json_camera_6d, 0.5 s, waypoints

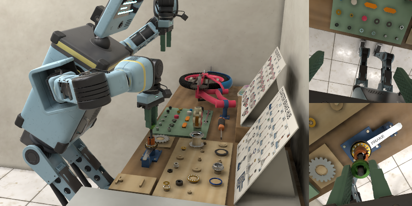R -12 74 1328, 1 95 32, -56 27 -78, 27. L 53 -260 1644, 1 95 32, -25 31 -92, 110. Base. Camera 627, -1 -95 -32
{"right": {"position": [-0.012, 0.074, 1.328], "rotation": [0.827, 0.172, -0.535, -0.562, 0.268, -0.783], "gripper": 0.027}, "left": {"position": [0.053, -0.260, 1.644], "rotation": [0.969, 0.071, -0.237, -0.247, 0.308, -0.919], "gripper": 0.110}, "base": [0.000, 0.000, 0.000]}

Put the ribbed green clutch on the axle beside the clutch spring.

{"right": {"position": [-0.012, 0.118, 1.342], "rotation": [0.827, 0.170, -0.535, -0.561, 0.268, -0.783], "gripper": 0.000}, "left": {"position": [0.053, -0.260, 1.644], "rotation": [0.969, 0.071, -0.237, -0.247, 0.308, -0.919], "gripper": 0.110}, "base": [0.000, 0.000, 0.000]}
